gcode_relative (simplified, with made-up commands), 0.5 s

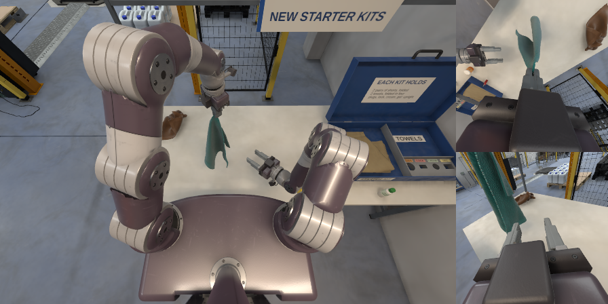R 400 -124 1037, 69 69 -21, 71 -71 -1, 50. L 456 39 1294, 7 -2 -100, 78 63 4, 3. Base. Head 0 62. Camera 7 -2 1829, 47 0 -88, 0 -100 0

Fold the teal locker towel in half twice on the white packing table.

T2 G91 G1 X1.4 Y-0.4 Z0.1 A-0.8 B0.2 C5.8 S0.0
